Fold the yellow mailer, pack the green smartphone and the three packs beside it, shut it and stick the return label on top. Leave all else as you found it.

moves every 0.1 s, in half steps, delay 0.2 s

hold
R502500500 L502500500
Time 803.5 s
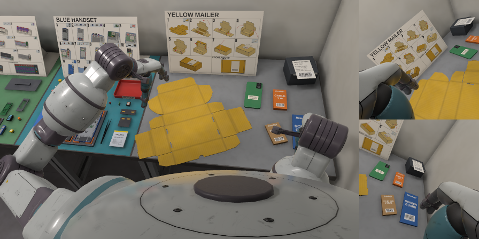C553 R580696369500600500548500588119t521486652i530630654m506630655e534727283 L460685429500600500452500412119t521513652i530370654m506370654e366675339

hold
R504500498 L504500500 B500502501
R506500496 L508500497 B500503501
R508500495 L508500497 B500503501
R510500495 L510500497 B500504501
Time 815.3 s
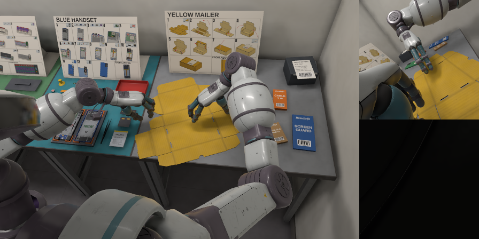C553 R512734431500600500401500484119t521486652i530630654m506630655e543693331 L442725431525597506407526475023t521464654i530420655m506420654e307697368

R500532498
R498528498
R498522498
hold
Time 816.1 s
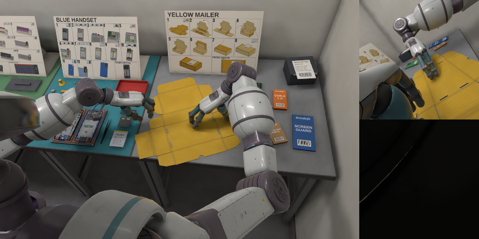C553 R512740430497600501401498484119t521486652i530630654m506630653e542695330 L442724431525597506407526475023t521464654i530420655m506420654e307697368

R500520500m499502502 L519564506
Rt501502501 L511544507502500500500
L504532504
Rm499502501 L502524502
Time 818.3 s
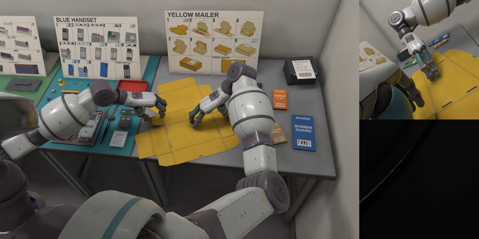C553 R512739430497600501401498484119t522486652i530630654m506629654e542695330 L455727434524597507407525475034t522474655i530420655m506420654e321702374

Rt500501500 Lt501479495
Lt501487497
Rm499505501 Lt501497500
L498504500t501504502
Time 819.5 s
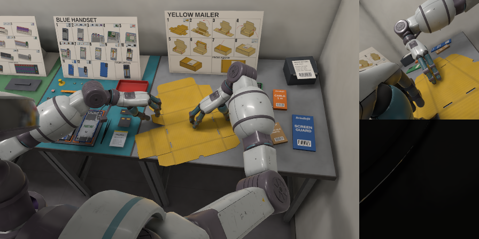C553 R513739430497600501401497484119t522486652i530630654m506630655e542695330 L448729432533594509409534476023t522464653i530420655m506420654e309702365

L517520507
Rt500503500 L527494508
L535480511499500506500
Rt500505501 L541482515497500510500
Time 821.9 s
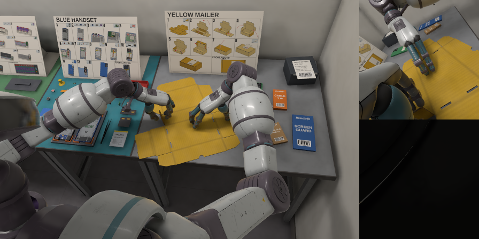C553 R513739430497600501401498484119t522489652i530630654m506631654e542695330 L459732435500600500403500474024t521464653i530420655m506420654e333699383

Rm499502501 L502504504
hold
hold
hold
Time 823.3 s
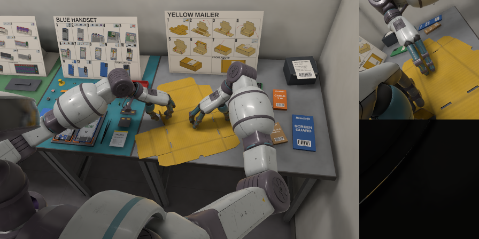C553 R513739430498600501401498484119t522489652i530630654m506631654e542695330 L459732435500600500403500474024t521464653i530420655m506420654e334699383

L503502514i500505500m500505500
Lt500495500i500505500m500505500
Rm499501501 Lt500495500i500505500m500505500
R496518500 Lt500495500i500506500m500505500
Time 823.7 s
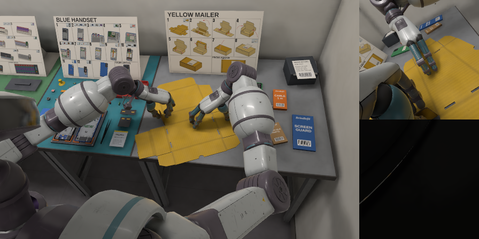C553 R513739430498600501401498483119t522489652i530630654m505631654e542695330 L460732437500600500403500475012t521458653i530426655m506425654e335699384

R496504500 Lt500495500i500506500m500505500
R498490500 Lt500495500i500506500m500505500
R498474500t501501500 Lt500495500m500505500
R500466500t500496500m501500500 Lt500494498i500505498m500501499
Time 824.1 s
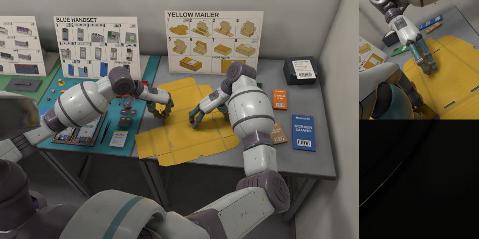C553 R512739430499600500401499483119t522491652i530630654m505631655e542695330 L460732437500600500403500475001t522453654i530432655m506432655e334699384

R500478500t499495500m501499500 Lt501483493i500511495m500504497
Lt503473488i499517492m501507495
R500502500t500499500 Lt503472487i499519491m501508495
Lt503472488m501509496
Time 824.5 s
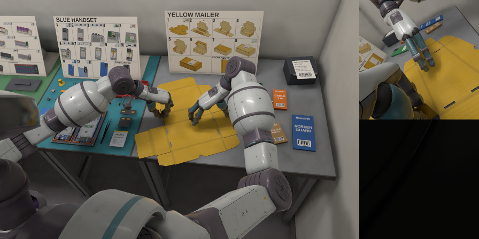C553 R512734430500600500401500484119t521486652i530630654m506631655e543694331 L459732437500600500403500475000t522451653i530434655m506433654e334699384

Li499519491
hold
hold
hold
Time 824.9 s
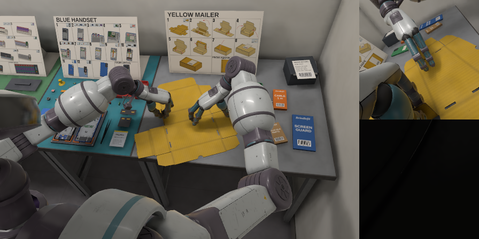C553 R512734430500600500401500484119t522486652i530630654m506631655e543694331 L460732437500600500403500475000t522451653i530434654m507433654e334699384

R500502498
R500504498 L498500498
hold
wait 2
R499500462500512500500 L503502492500506500500
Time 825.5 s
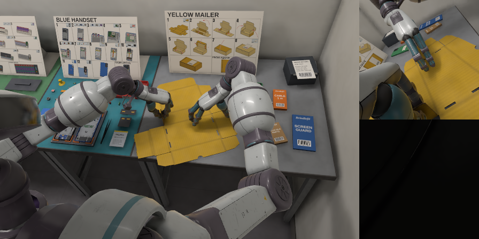C553 R512734430500600500401500484119t522486652i530630654m506631655e543694330 L459732437500600500403500475000t522451653i530434654m507433654e334699384

R496500426500522500500 L504502482500512500500
R496502408500526500500 L506500475500512500500
R496500410500528502500 L506498477500514500500
R496502412500528502500 L504500480498514500500
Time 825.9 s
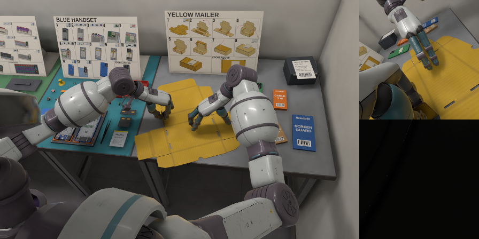C553 R512734418501600500400501497119t522486652i530630654m506631655e548699315 L460732434500600500402500481000t522451653i530434654m507434654e334699384

R495502420498524502500 L504502482498514500500
R496502450498514502500 L504502480500514500500
R498502482 L504500480500514500500
L504500482500514500500
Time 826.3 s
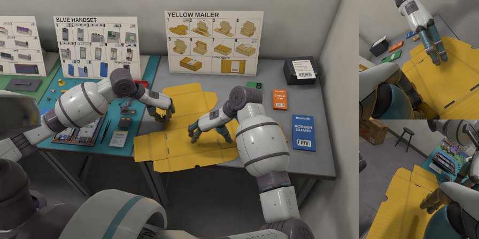C553 R511734402501600500401500514119t522486652i530630654m506631655e553703296 L461732429500600500400500492000t522451653i530434654m507434654e334698384

L504502482500514500500
L504502480498514500500
L504500480498512500500
L503500488
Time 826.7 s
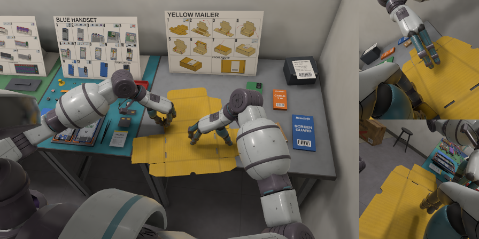C553 R511734402500600500401500514119t522486652i530630654m506631655e553703296 L462732425501600500400501502000t522451653i530434654m507434654e335698384

hold
hold
hold
hold
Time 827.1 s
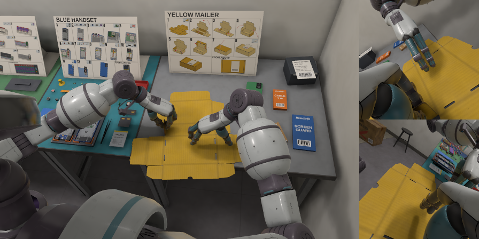C553 R511734401500600500401500514119t522486652i530630654m506631655e553703296 L462732424500600500400500505000t522451653i530434654m507434654e335698385

L500498500500502502500
hold
L500498502500500500500
L500500502
hold
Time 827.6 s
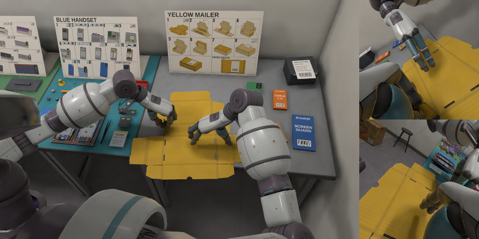C553 R511734401500600500401500514119t522486652i530630654m506631655e553703296 L462732424500600500400500506000t522451653i530434654m507434654e335698385

hold
R499512506 Lt502486495i500510496m500504498
R495524510500498500500 Lt500499500i500501500m500501500
R495528508 Lt500501500i500499500m500499500
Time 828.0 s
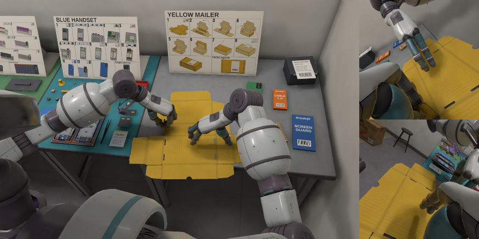C553 R511735402500600500401500514119t522486652i530630654m506631655e553703296 L462732424500600500400500505000t522451653i530433654m507433654e335698385

R496524504 L500494500
R498522502 L496468498t500500499i500499499m500499499
R500524500 L494444495500498498500m500499500
L492446483500492496500t500504500i500495500m500495500
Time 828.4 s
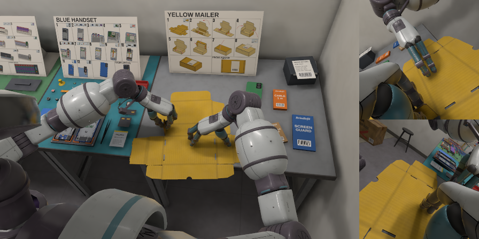C553 R510739403499600500401499513119t522486652i530630654m506631654e552704297 L462729424500600500400500505001t522454653i530432655m507432654e335697386

L493466468499484492500t500509500i500490500m500491500
Rm499499501 L496486452501476488500t500512500i500488500m500489500
L499502440503470484500t500512500i500489500m499488500
L500508434502468482500t500511501i500489501m499488501
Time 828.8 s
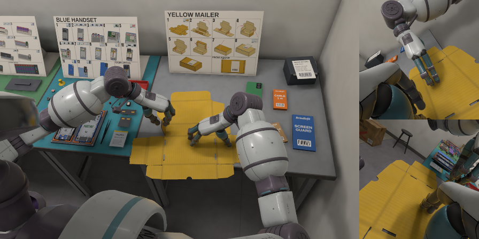C553 R510740403498600501401497513119t522486652i530630654m506631654e551704296 L461721417506600501400506494018t522461653i530423654m507423654e329698382

R500520500 L500510436504466482500t500510501i500491501m499490501
R500520500 L503512444507468483500t500506500i500494500
L504516449509468483500
Rm499500502 L506518455511468483500
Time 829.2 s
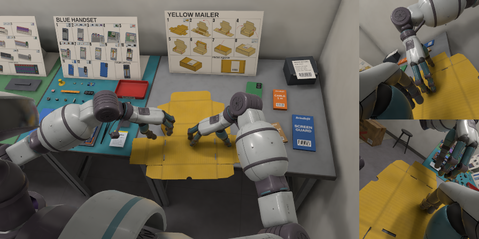C553 R510740403498600501401497513119t521485652i530630654m506630654e551705296 L461722403518598507407519470042t522473654i530411655m506411655e322709366

L506518457511468483500
Rt500502501 L506518457513468483500
L506520457513468483500
L508520457513468483500
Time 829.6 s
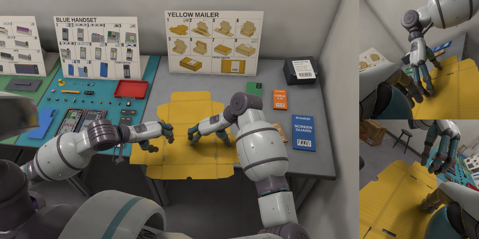C553 R510740403497600501401497513119t521486652i530630654m506630654e551705296 L462726394528594520420534451043t522474653i530410654m505410655e322722343

Rm498500501 L508520457513468485500
L509516459513468487500
L509514461515468489500
L511512461515466491500e566522334
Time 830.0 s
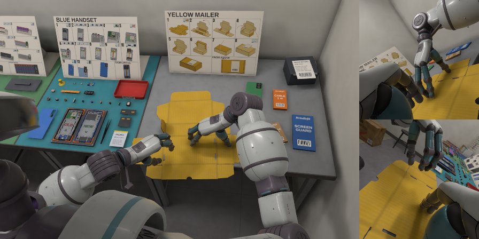C553 R510740403497600501401497513119t521486652i530630654m506630654e551705296 L464729385533588534439548437044t522474653i530410654m505410655e329733311

L511510461516464495500e574510339
L513508463516464497500e565500368
Rt501502501 L513508465516466497500e550494409
L513508467516466497500e537496443
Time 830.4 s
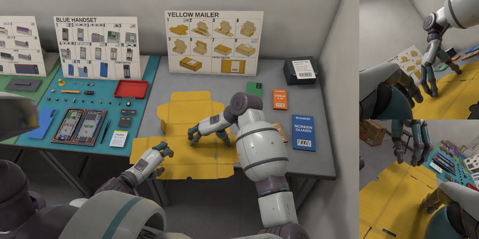C553 R510740403497600501401497513119t521486652i530630654m506631654e551705296 L465730377527581551460558429044t522474653i530410654m505410655e342735279

L513508467516464495500e532500471
R498520500497500494500 L515508465516464495500e530506495
L515508467516466497500e538508497
L514514471514470497500e540508501
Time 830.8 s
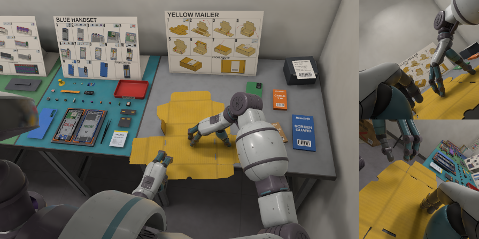C553 R510740403497600501401497512119t521486652i530630654m505630654e551704296 L467731370515574566481568429044t522474653i530410654m505410655e349735271

Rt501502501 L514522475512474497500e533508513
L511536485508482499500e523506514
L509548493502490500500e513502507
Rm499500502 L506538497
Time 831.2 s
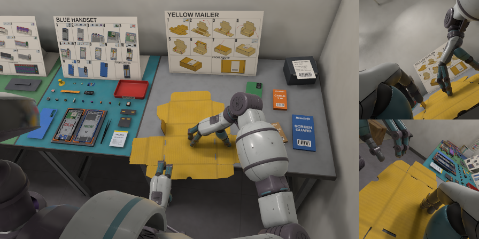C553 R510740403497600502401497512119t521486652i530630654m506630654e551705296 L468735364504567574497575433044t522474653i530410654m505410655e355736273

hold
hold
hold
Rm499500501
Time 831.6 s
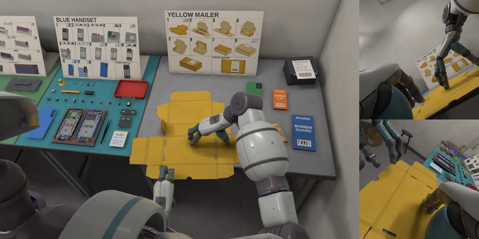C553 R510739403497600502401497512119t522486652i530630654m506630655e551704296 L469739364503567574498574433044t522474653i530410654m505410655e356736273

Rt501503501
L502502504
Rm499500500
L500502504
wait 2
Rm500500501 L502506526
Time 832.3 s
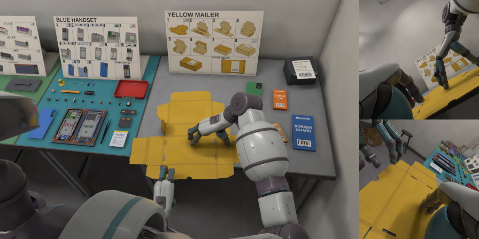C553 R510740403497600502401497512119t522486652i530630654m506630654e551704296 L469739364503567574498574433044t522474653i530410654m505410655e356736273

L504506548
L504492546498500500500
L503474532494500501500
L500462526492500501500
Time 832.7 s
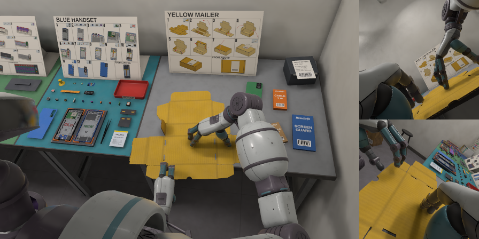C553 R510740403498600502401497513119t522486652i530630654m506630654e551704296 L469740370503567574498574433044t522474653i530410654m505410655e358737277

Rt500503501 L500456528490500501500e523504508
Rt500503501 L501458536484500501500t500494500e527508532
Rm500499502 L502462544480500500500t501492500e531510552
L502468552476500500500t502490499e538508549
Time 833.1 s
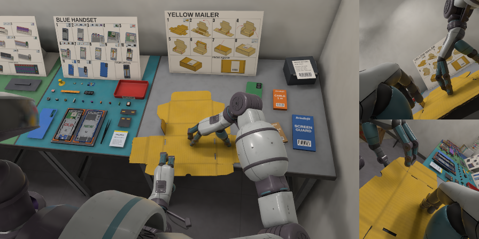C553 R510739403498600502401498513119t522486652i530630654m505631654e551705296 L469732375502572569497569428050t520480653i530410654m505410655e362738279

Rm501498502 L505476556474500500500t503489499e545508556
Rm502498502 L505486556470498501500t503489499e543508575
Rt499502500 L503496558468500501500t503489499e538504587
Rt499501500m503497501 L503504560468500501500e532500590
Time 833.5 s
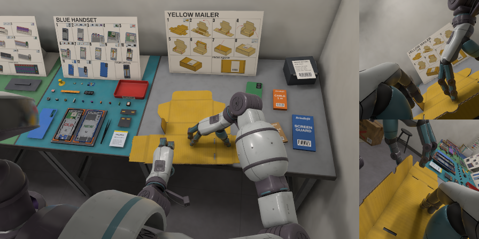C553 R510739403498600502401497513119t522487652i530630654m504632655e551705296 L470726385502584555497555416047t520477653i530410654m505410655e371740292

R500522498 L503512556470500501500t503491499e526498590
L502516546476500502500e513496581
Rm503496501 L501520538482500502500e509494553
L502520526488500501500e504496524
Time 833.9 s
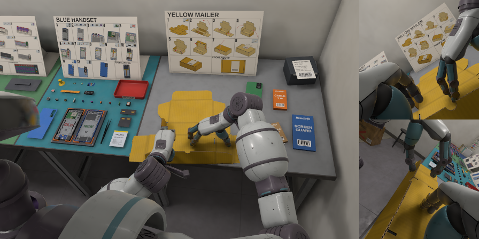C553 R510740404498600502401497514119t522487652i530630654m505632654e551705296 L470728395502594534497534406044t521474653i530410654m505410655e375740310

Rm503495502 L501522514
Lt501495499
L501514506t501497500
Rm503494502
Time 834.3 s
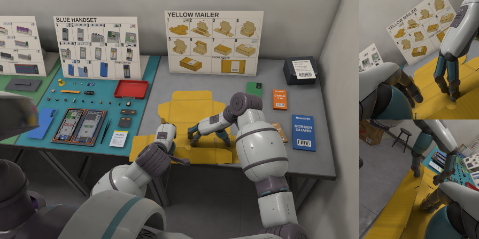C553 R510740404498600502401498514119t522486652i530630654m505632654e551705296 L470731398501596527496527404041t522471653i530410654m505410655e376739313

Rt499503501 Lt501499500
Lt501499500
Rt499504501m503494502 Lt501500500
Rm503493502
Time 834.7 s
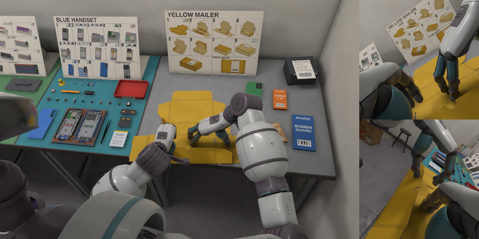C553 R510740404498600502401497514119t522486652i530630654m505632654e551705296 L470731399501596527496527404041t522471653i530410654m505410655e377739313

L500510504504498500500t501501500
Rm504493502 L499492490514498501500t501501501
Rm504492502 L500476472526500500500t501501501
Rt499505501 L498474458532500499500t500501501
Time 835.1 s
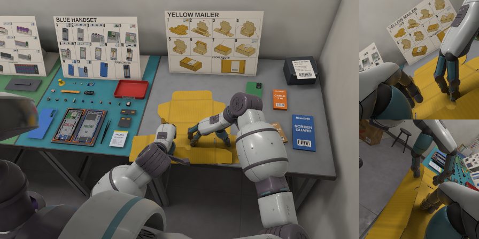C553 R510740404498600502401497514119t522487652i530630654m506632654e551705296 L470730398501595530497530405042t522473653i530410654m505410655e376739312

L498482448532500499500e454504476
L495494442532502499500e442502477
Rt499506501m503491502 L489502437532504499500t500499499e431498472
L474512436528510500500e409494474
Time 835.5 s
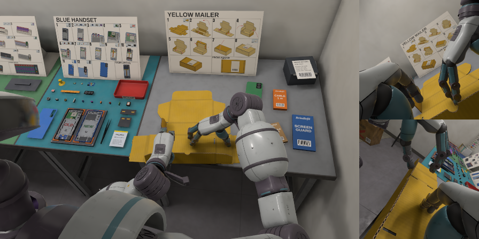C553 R510740404498600502401497514119t522487652i530630654m506632654e551705296 L469725388502585552497552415044t522474654i530410654m505410655e366740307

Rt498505501m503490502 L459522439524516498500e388488463
Rt498505501 L440530455520520498500t499501500e365478473
L431530470514522499500e357466498
Rm503490502 L453520486508514499500
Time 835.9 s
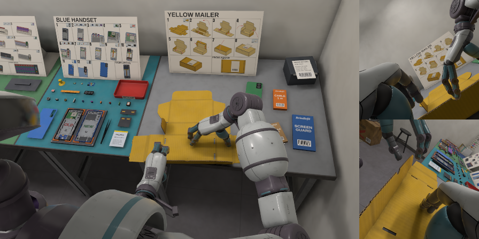C553 R510740404498600502401497514119t522487651i530630654m506632654e551705296 L461727376510574566489567427044t522474653i530410654m505410655e343737301

Rm502490502
Rm502490502 L502504500
hold
hold
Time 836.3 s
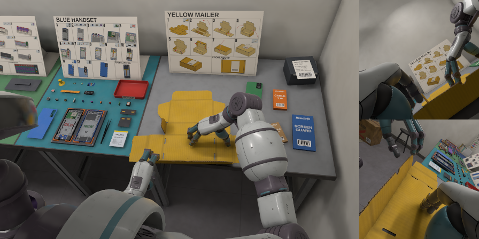C553 R510740404498600502401497514119t521487651i530630654m506631654e551705296 L455729374514572568485570430044t521474653i530410654m505410655e331734302

hold
L500502502
L508498505498498500500
L541488515492486501500
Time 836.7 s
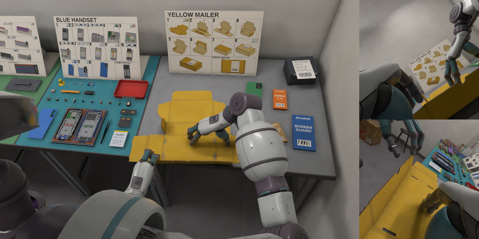C553 R510740404498600502401497514119t521488651i530630654m506631654e551705296 L455730374514572568485570430044t521474653i530410654m505410655e331734302

Rm502490502 L568478526484478501500e643534486
L566478541480480504500e639526500
Rt500504501 L547486554476488504500e608514515
L526494564472494502500e578506525
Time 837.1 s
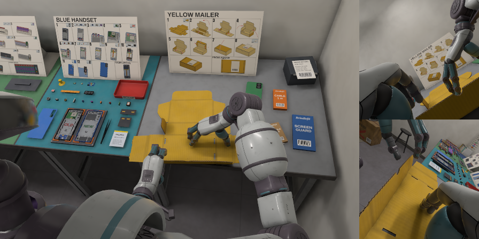C553 R510740404498600502401498514119t521488652i530630654m506631654e551705296 L466726379505578562494562422044t521474653i530410654m505410655e354739300

L512500567470498501500e560502539
Rt501503500 L508508566468500501500t500499500e544498563
L507512560468500503500e533496575
L504516552472500502500e527494558
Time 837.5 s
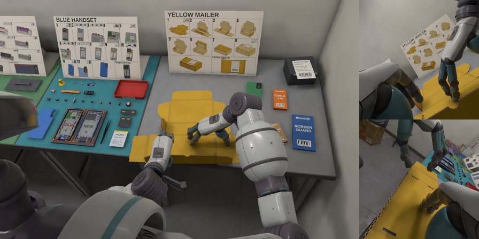C553 R510740404498600502401498514119t521488651i530630654m506630654e551705296 L469727392503590543495543410045t521476653i530410654m505410655e368740309

Rt501505501 L504520542478502502500t501497500e521496532
L502522526488500501500e509498513
Rm501489503 L501522514496500498500t501495499
Rt501505502
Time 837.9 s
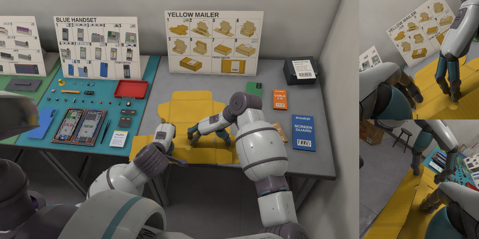C553 R510739404498600502401498513119t521488651i530630654m506631654e551705296 L470730400501596528494528404047t521477654i530410654m505410655e373739318

L501514506t502494500
Rm502489502 Lt502495500
R502522498
Rt502503501 Lt502494500
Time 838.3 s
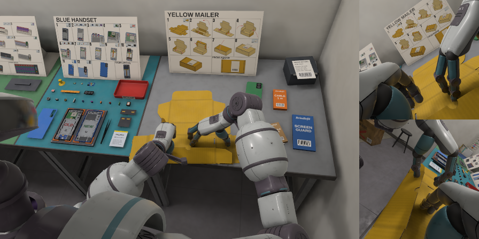C553 R510739404498600502401497513119t521488652i530630654m505630655e551705296 L470731400502596526494526404046t520476653i530410654m505410655e373739318

Rt502503500
Rm503490502 Lt503494500
L502508504506500501500
Rt502503501 L501490490518500500500
Rt502503501 L500474474528498498500
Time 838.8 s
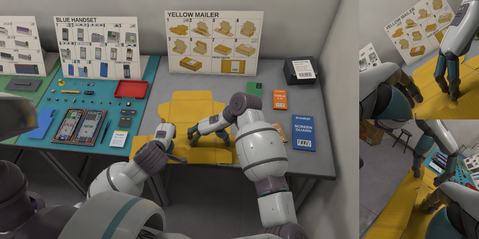C553 R509739404498600502401497513119t521488651i530630654m506630655e551705296 L470731399502597526494526404045t521475653i530410654m505410655e373739318

Rm502490501 L498472458532498497500t502495499
L497482446534500499500e452504474
L493494438534504499500e437502473
L487502437534506497500t500499500e425498468
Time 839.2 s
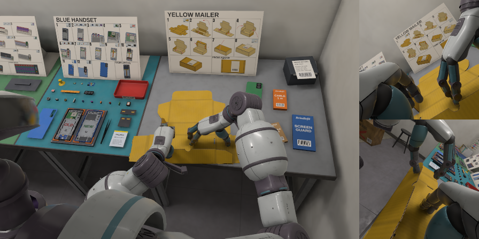C553 R509739404498600502401498513119t522488651i530630654m506630654e551705296 L469726393503590544495544410041t523471653i530410654m505410655e366740313

L472512436530510495500t499501500e408492458
Rm501490502 L457520441524516498500t498504500e386484458
L438528455518522498500e360472482
Rt501504501 L431528472514522497500e358462506
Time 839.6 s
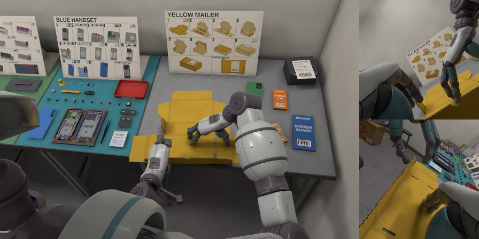C553 R509739404498600502401498513119t522488652i530630654m506630654e551705296 L465726381508578563491563423040t523470653i530410654m505410655e347738305

L455518486508514497500
hold
Rm501491503
Rt501503501
